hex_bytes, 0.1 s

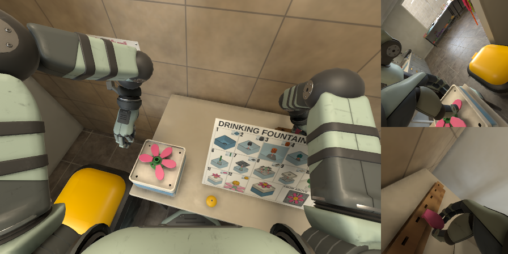R 480 632 368, 2 100 9, 91 2 -42, 23, tips 13 21 105, 20 58 105, 5 55 104, -8 35 49. L -200 471 262, 0 100 0, 28 0 96, 34, tips 12 -16 105, 20 -63 105, 6 -63 105, -9 -34 55. Base. Head 0 57. Camera 701, 0 84 54, 100 0 0

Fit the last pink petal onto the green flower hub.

8118006DA7EA7BC7FFE6D800800800800800800800800800800800800800800800800800800940800800800800800800800800800800800800800800800800800
